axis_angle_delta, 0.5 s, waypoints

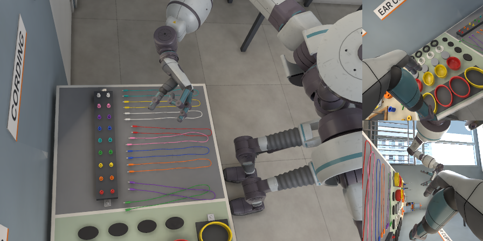R 618 -56 150, 46 80 -39, -70 59 40, 66, tips 22 -4 154, 21 112 155, 9 54 93. L 435 518 250, 0 0 -100, -100 0 0, 119, tips 21 14 152, 30 -130 154, 6 -130 154. Base. Camera 805 437 1068, -22 -44 -87, -98 11 19

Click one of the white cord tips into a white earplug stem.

right position: 1.4 -0.7 -1.5; rotation: -0.59 -0.17 0.79 31.0; gripper: 3.9; thumb: 0.0 1.8 -0.5; index: 0.3 -2.1 -2.0; middle: 0.0 0.0 0.0
left position: 0.0 0.0 0.2
base: -0.1 -0.1 0.0
